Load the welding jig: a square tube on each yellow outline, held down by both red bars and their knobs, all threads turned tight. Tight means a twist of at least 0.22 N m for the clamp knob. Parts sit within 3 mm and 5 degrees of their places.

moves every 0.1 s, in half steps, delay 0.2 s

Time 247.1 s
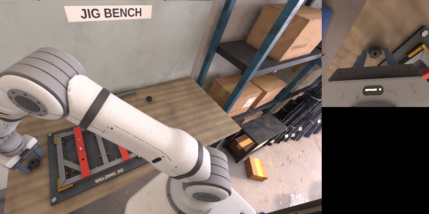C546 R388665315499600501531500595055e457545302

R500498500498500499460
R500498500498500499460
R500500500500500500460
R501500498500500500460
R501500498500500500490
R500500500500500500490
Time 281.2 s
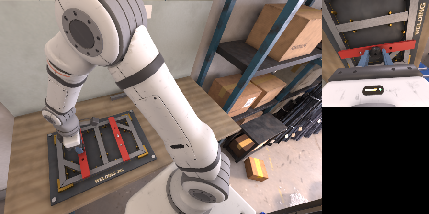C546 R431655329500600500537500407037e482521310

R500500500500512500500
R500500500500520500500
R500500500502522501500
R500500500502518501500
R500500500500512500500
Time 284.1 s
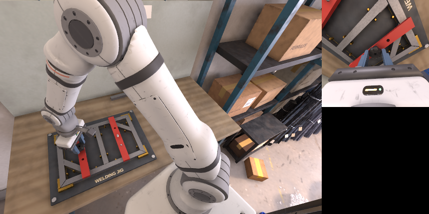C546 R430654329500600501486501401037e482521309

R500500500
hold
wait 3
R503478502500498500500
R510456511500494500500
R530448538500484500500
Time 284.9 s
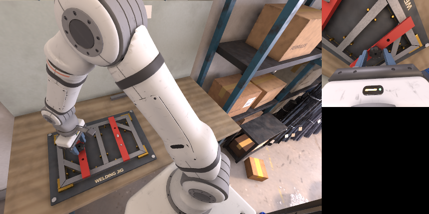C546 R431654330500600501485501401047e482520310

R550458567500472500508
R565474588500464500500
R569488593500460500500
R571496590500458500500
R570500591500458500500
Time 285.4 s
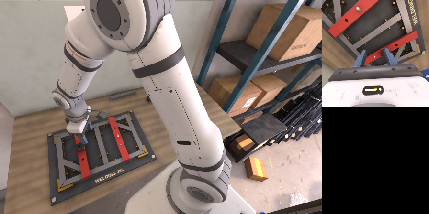C546 R437645339499600501498501400055e492515313

R569500593500458500500
R571500594501460498500
R570500591501458498500
R570500591501458498500
R570500591500458500500
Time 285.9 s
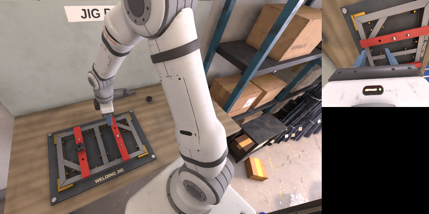C546 R457644364499600500537501407055e501514324

R572500593500460500500
R572500593501460498500
R569498593501458498500
R570500591501458498500
R570502591500458500500
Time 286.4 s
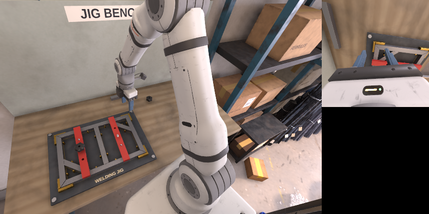C546 R473644385499600500564501423055e509517335

R570506591500460500500
R567512592500460500500
R563526584501462498500
R554536572503468499500
R538540548503478499500
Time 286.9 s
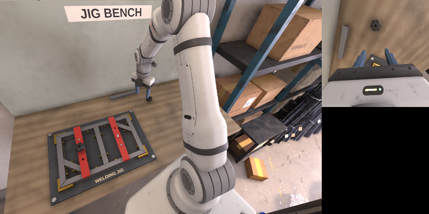C546 R492645411499600500588500453055e517523348

R522536526500488500500
R508522510
R501510503
hold
hold
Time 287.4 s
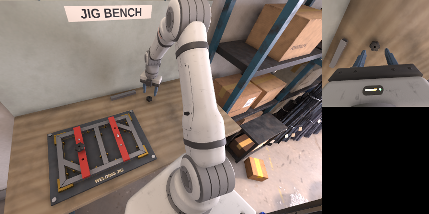C546 R501654422500600500595500469055e520531358

hold
R499514502
R498528503
R499544502
R499546502
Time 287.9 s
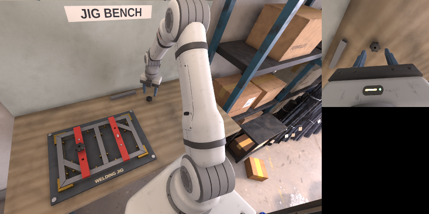C546 R500656422500600500595500469055e519531358

R501540498
R500528500
hold
R500504500
hold
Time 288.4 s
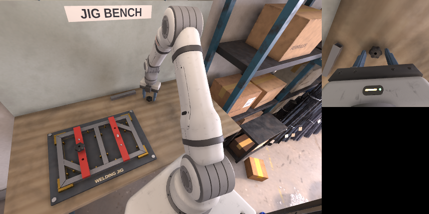C546 R500665422500600500595500469055e518537363

hold
R500500500500500500460
R500500500500500500460
R500500500500500500460
R500498500500500500460
R500498500500500500460
R501498498502500501490
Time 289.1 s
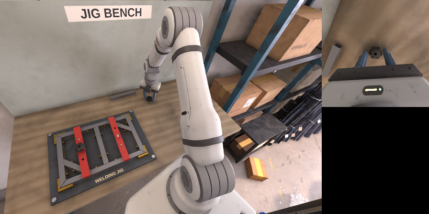C546 R500665423500600500595500469042e518537363

R501500498502500501490
R500500500500500500490
hold
hold
hold
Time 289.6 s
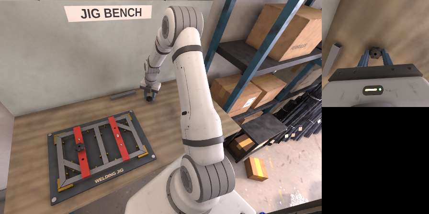C546 R500665422499600501595501469037e518537363

hold
hold
hold
R501476498
R499450497500498500500
R492422486500492500500
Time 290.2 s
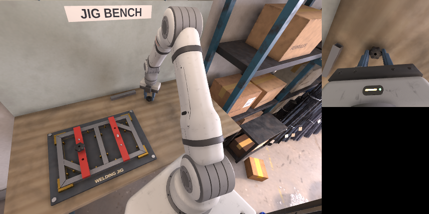C546 R500665423500600501595500469037e518537363

R486412470500482500500
R477420450500472500500
R472442435500464500500
R468470430500460500500
R468488430498460499500
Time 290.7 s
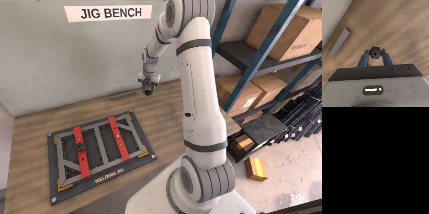C546 R498648417500600501598501480037e519526352

R468498430498460499500
R468500430500460500500
R468498430500460500500
R469498429500460500500
R468498430497460501500
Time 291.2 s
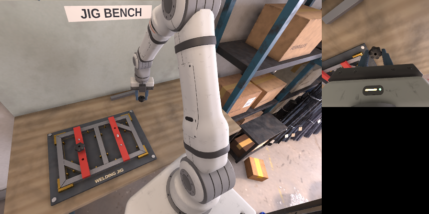C546 R489645398500600501598500518037e516518341

R468500430497460501500
R468500430500460500500
R468500430500460500500
R467498429500460500500
R468500430498460499500
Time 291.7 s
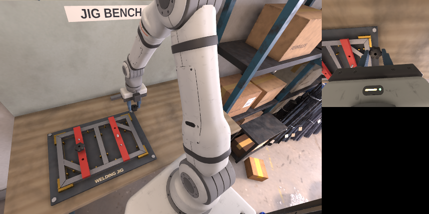C546 R481644380500600501586499551037e512514332

R468500430500460500500
R469500429499460502500
R469498429499460502500
R467498432500460500500
R471502437498464499500
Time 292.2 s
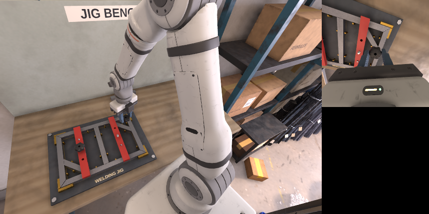C546 R473644363500600501564499577037e509510323

R476504445498468499500
R483506459499476502500
R488506474499484502500
R494512487
R498516496
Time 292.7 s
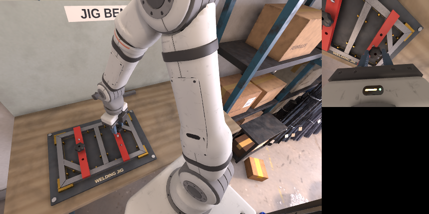C546 R467645350500600501541499591037e506509316

R498516499500500500500
R500514500
R500510500
R500506500
R500502500
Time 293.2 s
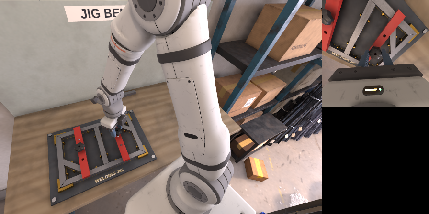C546 R466649348500600500539500592037e503510317

hold
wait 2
R500504500
R500510500
R500514500
R500514500
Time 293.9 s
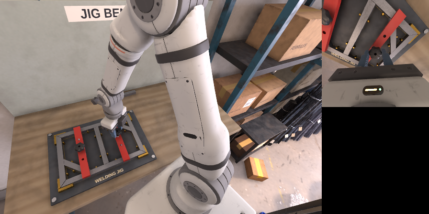C546 R466650348500600500539500592037e503511318

R500512500
R500510500
R500506500
hold
R500502500
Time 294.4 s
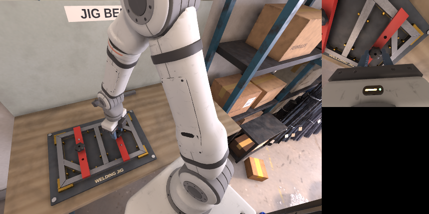C546 R466653348500600500539500592037e500513320

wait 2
R500502500500526500500
R500502500500556500500
R500502500500586500500
R500502500500602500500
R500502500500612500500
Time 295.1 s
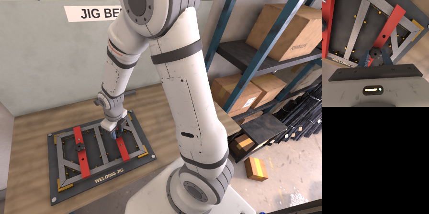C546 R466653348500600500554500584037e500513320

R500502500500616500500
R500502500501616498500
R498502499501616498500
R498502499500616500500
R498502499500616500500
